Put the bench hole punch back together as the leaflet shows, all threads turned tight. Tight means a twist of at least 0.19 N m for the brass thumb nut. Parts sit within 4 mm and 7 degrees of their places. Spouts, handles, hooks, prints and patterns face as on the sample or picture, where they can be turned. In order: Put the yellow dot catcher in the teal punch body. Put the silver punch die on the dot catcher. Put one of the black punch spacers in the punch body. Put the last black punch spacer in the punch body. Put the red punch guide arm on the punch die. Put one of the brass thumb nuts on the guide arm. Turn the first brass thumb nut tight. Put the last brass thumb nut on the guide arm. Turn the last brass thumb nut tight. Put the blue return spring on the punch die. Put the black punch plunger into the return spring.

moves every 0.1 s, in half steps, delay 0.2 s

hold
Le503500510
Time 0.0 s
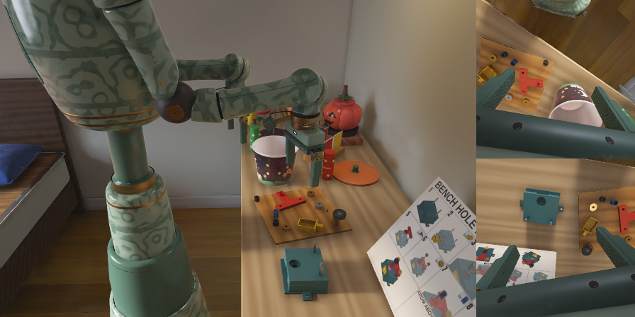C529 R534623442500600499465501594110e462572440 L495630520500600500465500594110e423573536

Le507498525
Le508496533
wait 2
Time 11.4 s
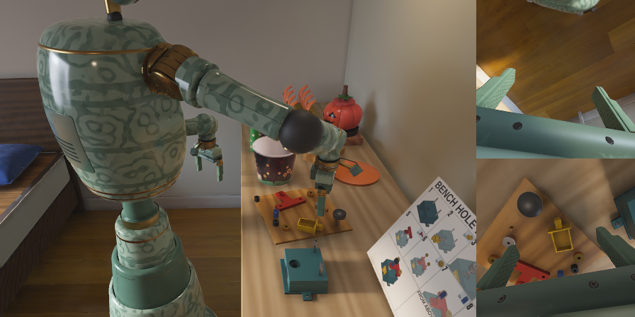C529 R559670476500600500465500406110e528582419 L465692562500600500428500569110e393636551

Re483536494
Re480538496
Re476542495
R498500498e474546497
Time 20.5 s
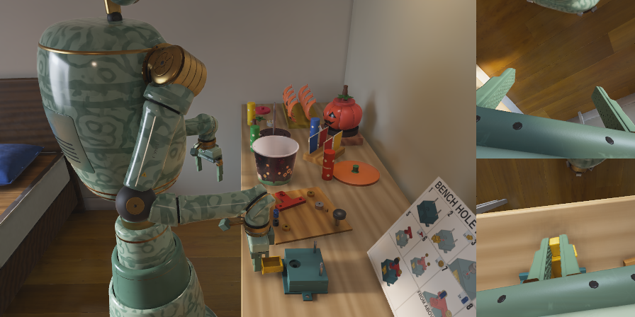C529 R506692434500600500489500599013e436626422 L465692562500600500428500569110e393636551

R501508478
R504506484
R507504491
R509502493
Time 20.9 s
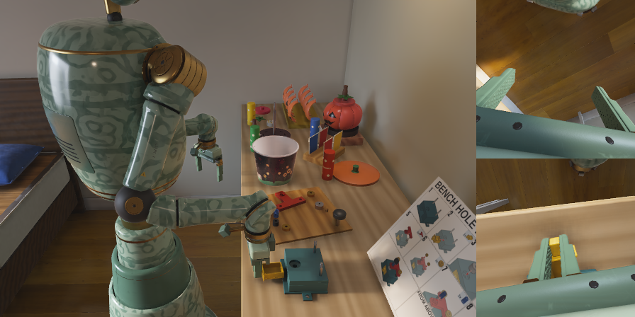C529 R506693430500600500489500599013e436625420 L465692562500600500428500569110e393636551

R511500493
R511500495500502500500
R510500499500504500500
R511500505500510500500
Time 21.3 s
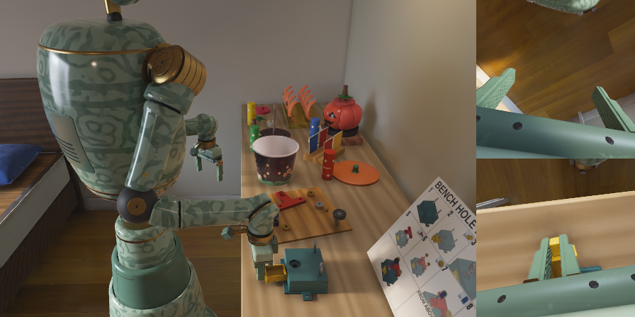C529 R508694428500600500489500599013e438625419 L465692562500600500428500569110e393636551

R513500510500514500500
R513500508500510500500
hold
hold
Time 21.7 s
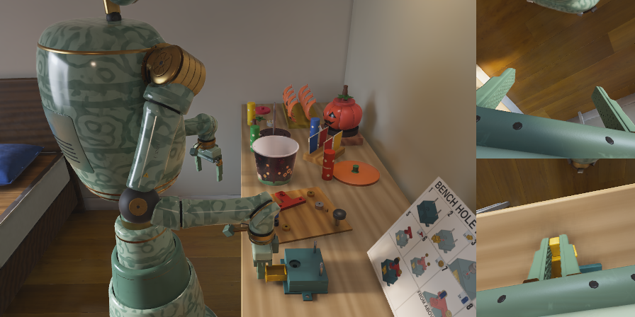C529 R509694430499600500497500600013e438626420 L465692562500600500428500569110e393636551

hold
R506502499500496498500
R502502498500494498500
R496500498500494500500
R492500499500494500500
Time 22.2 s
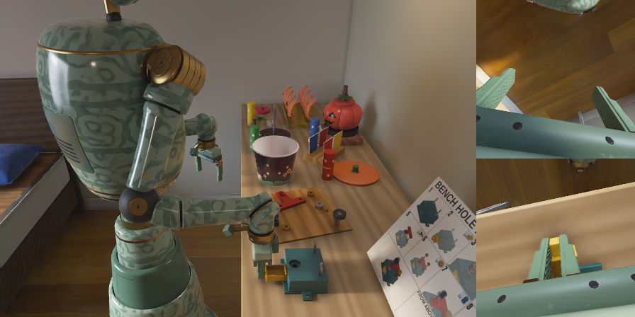C529 R509694430500600500496500600013e438626421 L465692562500600500428500569110e393636551

hold
hold
hold
hold
